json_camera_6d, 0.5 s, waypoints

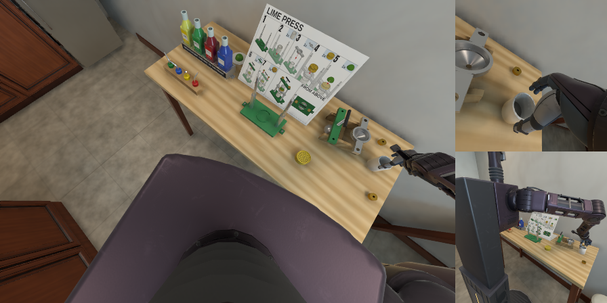R 623 39 585, 0 32 95, 86 -49 16, 68, tips 13 0 104, 20 80 105, 5 81 105, -8 33 55, -18 33 50. Base. Camera 641, 0 -32 -95
{"arm": {"position": [0.623, 0.039, 0.585], "rotation": [-0.511, -0.815, 0.272, 0.860, -0.485, 0.161], "gripper": 0.068, "thumb": [0.013, 0.000, 0.104], "index": [0.020, 0.080, 0.105], "middle": [0.005, 0.081, 0.105], "ring": [-0.008, 0.033, 0.055], "little": [-0.018, 0.033, 0.050]}, "base": [0.000, 0.000, 0.000]}

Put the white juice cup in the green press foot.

{"arm": {"position": [0.623, 0.047, 0.610], "rotation": [-0.520, -0.810, 0.272, 0.854, -0.495, 0.158], "gripper": 0.062, "thumb": [0.013, 0.002, 0.105], "index": [0.020, 0.076, 0.105], "middle": [0.005, 0.077, 0.105], "ring": [-0.008, 0.034, 0.055], "little": [-0.018, 0.033, 0.051]}, "base": [0.000, 0.000, 0.000]}
